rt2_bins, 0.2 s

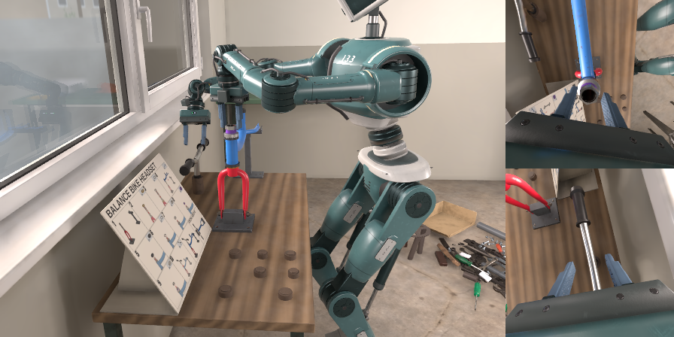R 578 -314 209, 10 45 -89, 97 -23 -1, 56. L 457 -32 341, -2 -2 -100, -83 56 1, 45. Base. Camera 562 1264 662, -12 -93 -34, -99 14 -2

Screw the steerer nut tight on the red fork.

0 128 128 128 128 128 128 125 128 128 128 128 128 128 243 128 128 128
